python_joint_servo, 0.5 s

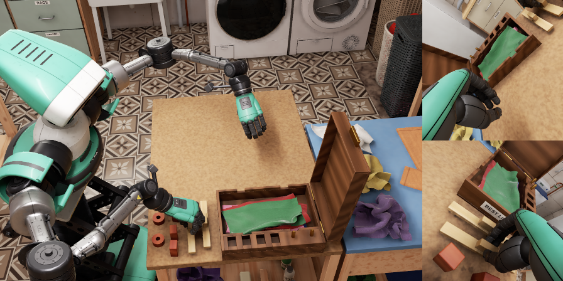R joints 120 56 -114 135 50 -62 76, 461 -105 42, 5 0 -100, 97 25 5, 9, tips 15 35 124, 21 59 126, 4 60 125, -13 53 122, -27 55 109. L joints 103 58 -82 89 110 -61 -51, 608 213 142, 25 2 -97, -29 96 -6, 4, tips 15 -38 125, 21 -56 125, 4 -56 125, -12 -57 121, -27 -59 109. Torso joints 175. Base. Camera 716 -871 1171, -16 70 -70, 98 18 -4
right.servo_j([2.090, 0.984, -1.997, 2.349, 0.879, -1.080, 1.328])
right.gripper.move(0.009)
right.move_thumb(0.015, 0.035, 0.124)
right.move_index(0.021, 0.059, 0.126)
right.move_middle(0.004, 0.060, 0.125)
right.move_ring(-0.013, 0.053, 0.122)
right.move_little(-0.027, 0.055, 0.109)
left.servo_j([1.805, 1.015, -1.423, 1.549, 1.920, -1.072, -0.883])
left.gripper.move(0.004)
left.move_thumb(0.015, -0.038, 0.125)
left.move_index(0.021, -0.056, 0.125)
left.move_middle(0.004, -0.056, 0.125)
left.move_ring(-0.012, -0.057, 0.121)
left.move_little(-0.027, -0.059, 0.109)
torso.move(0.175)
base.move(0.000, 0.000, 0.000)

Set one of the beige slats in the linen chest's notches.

right.servo_j([2.188, 0.961, -1.912, 2.307, 1.077, -1.122, 1.239])
right.gripper.move(0.000)
right.move_thumb(0.017, 0.051, 0.118)
right.move_index(0.020, 0.048, 0.122)
right.move_middle(0.004, 0.054, 0.122)
left.servo_j([1.800, 1.015, -1.425, 1.548, 1.920, -1.068, -0.885])
left.move_thumb(0.015, -0.037, 0.125)
left.move_index(0.021, -0.057, 0.125)
left.move_middle(0.004, -0.057, 0.125)
left.move_ring(-0.012, -0.057, 0.122)
left.move_little(-0.027, -0.060, 0.109)
torso.move(0.177)
